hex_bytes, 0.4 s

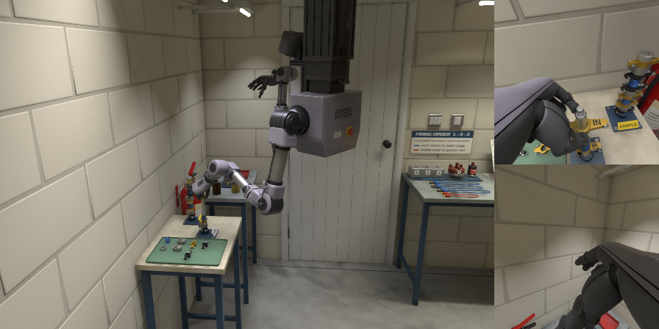R 40 222 2193, -67 74 0, -42 -38 82, 96, tips 15 -12 123, 26 105 124, 5 106 125, -16 106 122, -40 102 103. L -241 699 1812, 5 89 45, 99 -10 8, 11, tips 14 -28 124, 22 -63 125, 5 -45 63, -12 -43 55, -28 -40 51. Base. Camera 912, -1 28 96, 100 2 0

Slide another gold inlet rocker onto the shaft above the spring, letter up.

8008008008008008000008008008008008008008008008008008008008008008006767AAB10800800800FFF800800800800800800800800800800800800800800800800800800
